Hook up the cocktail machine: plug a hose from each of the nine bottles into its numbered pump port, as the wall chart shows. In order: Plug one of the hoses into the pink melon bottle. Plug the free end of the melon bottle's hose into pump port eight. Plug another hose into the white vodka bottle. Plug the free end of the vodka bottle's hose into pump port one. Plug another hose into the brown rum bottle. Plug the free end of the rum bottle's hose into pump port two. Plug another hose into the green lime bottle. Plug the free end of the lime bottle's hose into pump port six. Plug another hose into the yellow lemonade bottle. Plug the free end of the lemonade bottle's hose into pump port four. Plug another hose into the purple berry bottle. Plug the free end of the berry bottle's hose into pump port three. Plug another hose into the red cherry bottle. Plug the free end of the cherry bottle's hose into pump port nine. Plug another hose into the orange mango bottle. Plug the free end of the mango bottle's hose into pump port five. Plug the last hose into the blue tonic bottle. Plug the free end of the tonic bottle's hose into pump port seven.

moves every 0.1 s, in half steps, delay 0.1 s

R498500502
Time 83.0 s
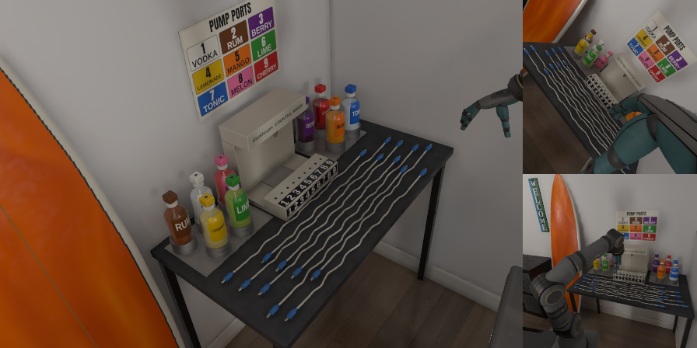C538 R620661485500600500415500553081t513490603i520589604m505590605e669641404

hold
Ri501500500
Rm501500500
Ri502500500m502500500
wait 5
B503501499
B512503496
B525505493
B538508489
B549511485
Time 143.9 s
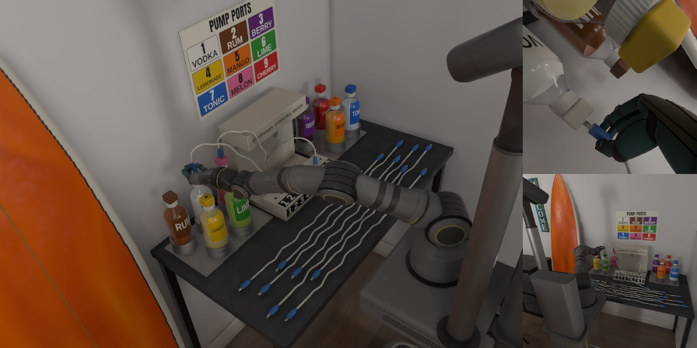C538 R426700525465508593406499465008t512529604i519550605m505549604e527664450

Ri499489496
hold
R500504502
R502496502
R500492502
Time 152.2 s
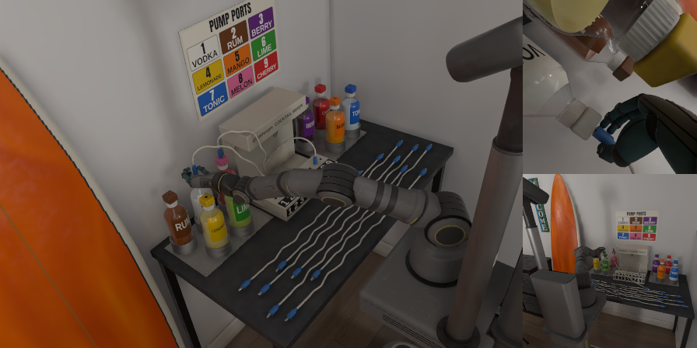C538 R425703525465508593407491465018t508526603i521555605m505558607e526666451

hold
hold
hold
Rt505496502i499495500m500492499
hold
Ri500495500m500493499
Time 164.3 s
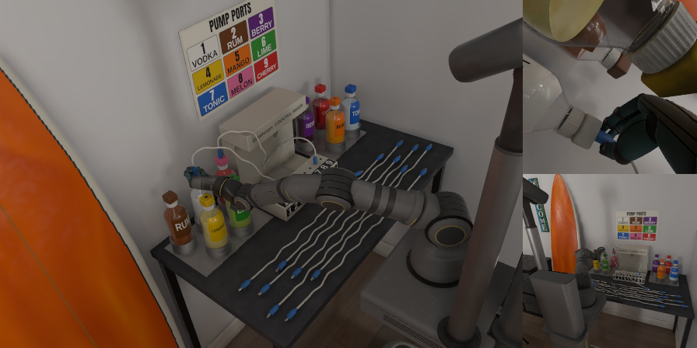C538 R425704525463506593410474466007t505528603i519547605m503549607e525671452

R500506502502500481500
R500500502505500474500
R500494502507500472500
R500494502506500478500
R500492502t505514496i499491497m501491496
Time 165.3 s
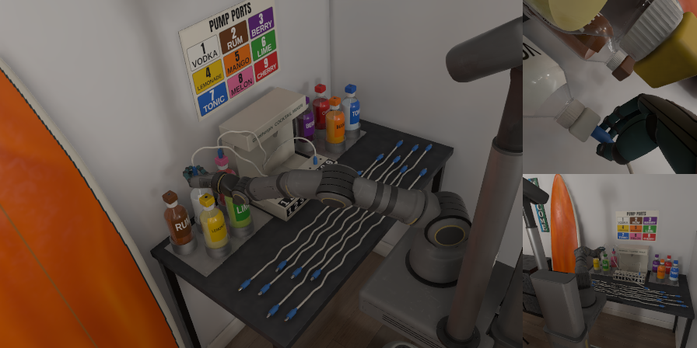C538 R425703525464507593407490465012t507525604i519550605m503549606e526667451

Rt500495500i500507500m500507500
Rt503495501i500507500m501507500
Rt504498500m502505499
Rt504501501i500502500m502502499
Rt503502500
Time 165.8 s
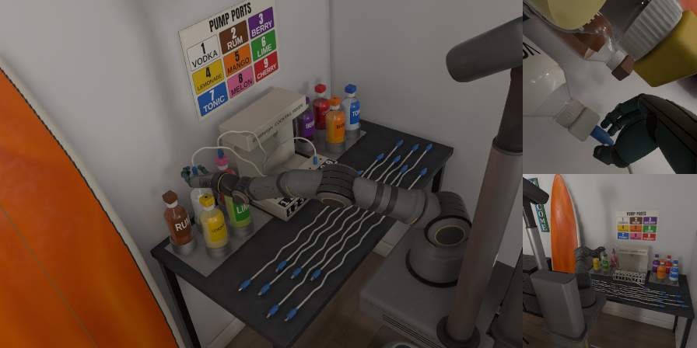C538 R425703525464507593407490465022t511522604i519557606m505556605e526667451

Rm501500500
R502500500t501499500i501501500m501501500
R504498497
R506498491m500501500
R511494475
R519492453
R533480420
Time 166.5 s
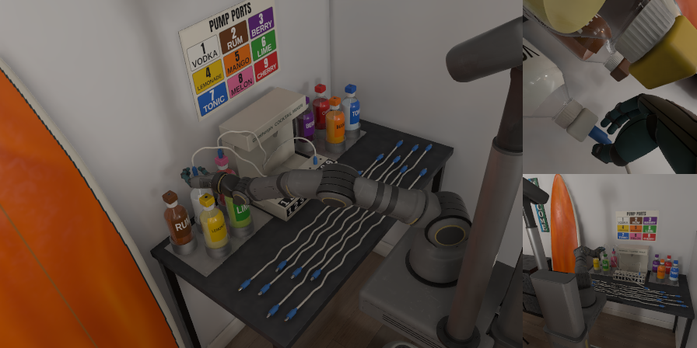C538 R426703523464507593407490465024t512521604i520558606m505558605e526665448

R547468389
R562456361502502500500
R575452344504502501500
R586452338509504502500
R598456337511506506500e590418421
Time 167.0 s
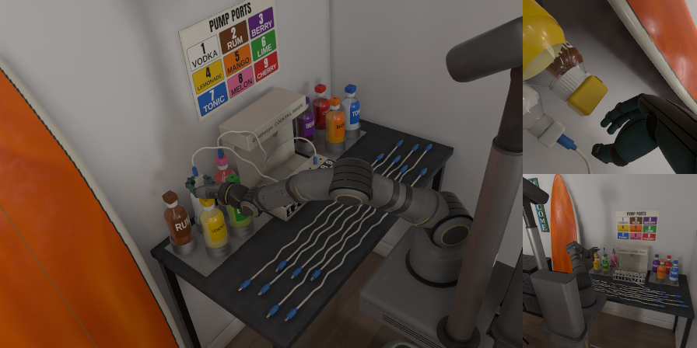C538 R435696501464506593407490465024t512521604i520558606m505558605e536649432

R611464343518510507500
R625474350522514510500
R641488370527520511500
R656502395527526513500
R670520433523534512500
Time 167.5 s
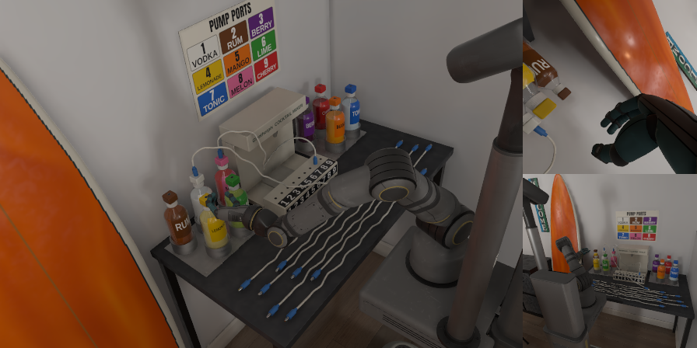C538 R457690472470493595405489470024t512521604i520558606m505558605e552638421

R678532472517542513500
R676542513506550511500
R669548549496556513500
R659552578484558513500
R647552601476560513500
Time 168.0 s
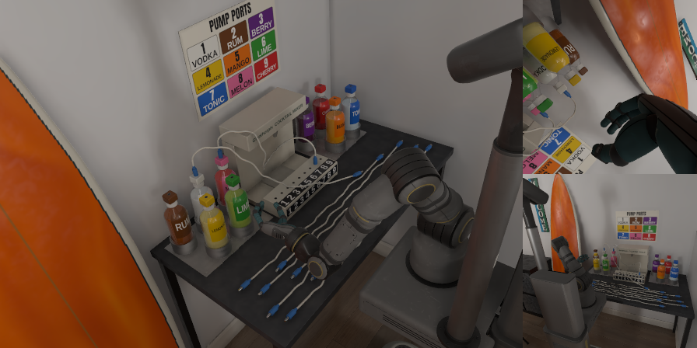C538 R490696470498486599402483495024t512521604i520558606m505558605e556637418

R636552617466560515500e491494524
R626552628460560516500e493490536
R618550637457556519500
R610550643454554524500
R605548648452550526500
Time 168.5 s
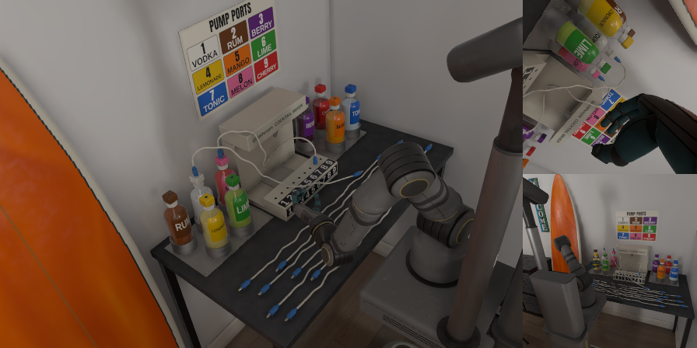C538 R515707492534508594409478535024t512521604i520558606m505558605e554635425

R600548651449548529500
R594548652449544531500
R591548655448540533500
R585548656448536537500
R583546659447530539500
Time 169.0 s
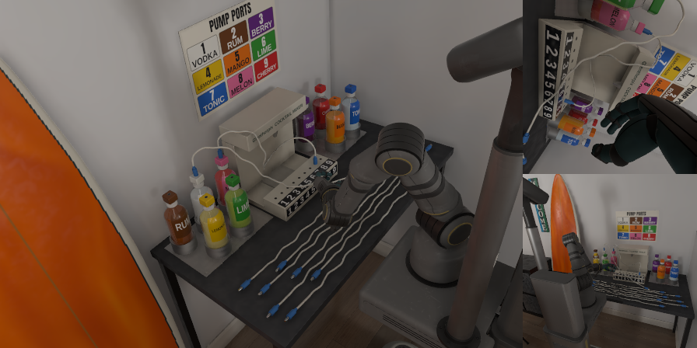C538 R534717520555544571429480567024t512521604i520558606m505558605e555633439

R577548660448526543500
R575548658448520545500
R569548649452516544500
R565548638453512542500
R557548623457508541500
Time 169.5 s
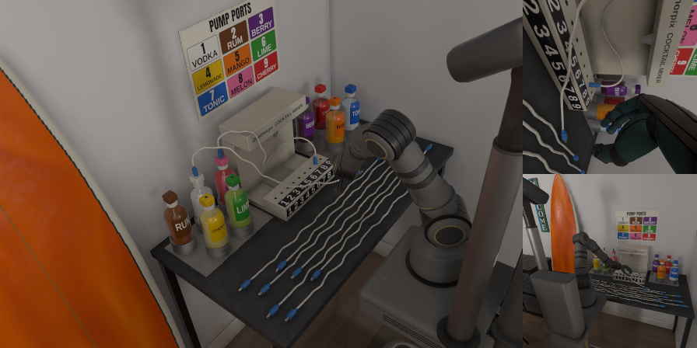C538 R547728548547578542445488583024t512521604i520558606m505558605e553636457

R552548614459504541500
R546550607461502540500
R541548604464498542500
R534552595466496544500
R529552582470496543500
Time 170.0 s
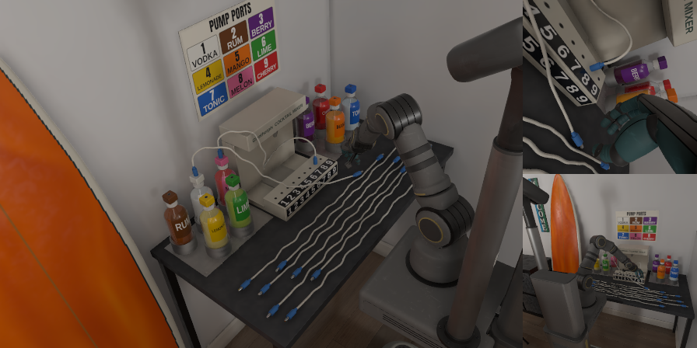C538 R556739568526595517450498587024t512521604i520558606m505558605e571643483

R518542560477496535500
R509532537485496526500
hold
hold
hold
